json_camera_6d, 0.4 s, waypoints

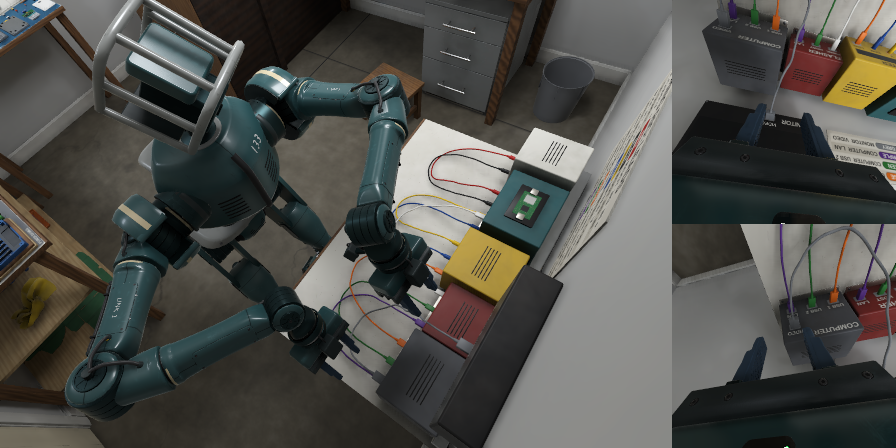R 18 279 782, 52 64 57, 58 -75 31, 51. L 159 135 706, 51 64 57, 59 -75 31, 48. Base. Camera 982, -15 -48 -86
{"right": {"position": [0.018, 0.279, 0.782], "rotation": [-0.629, -0.175, 0.757, 0.582, -0.752, 0.310], "gripper": 0.051}, "left": {"position": [0.159, 0.135, 0.706], "rotation": [-0.627, -0.180, 0.758, 0.588, -0.748, 0.308], "gripper": 0.048}, "base": [0.000, 0.000, 0.000]}

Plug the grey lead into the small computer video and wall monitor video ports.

{"right": {"position": [-0.036, 0.267, 0.779], "rotation": [-0.637, -0.168, 0.752, 0.576, -0.753, 0.319], "gripper": 0.080}, "left": {"position": [0.093, 0.068, 0.747], "rotation": [-0.635, -0.174, 0.752, 0.582, -0.748, 0.319], "gripper": 0.080}, "base": [0.000, 0.000, 0.000]}
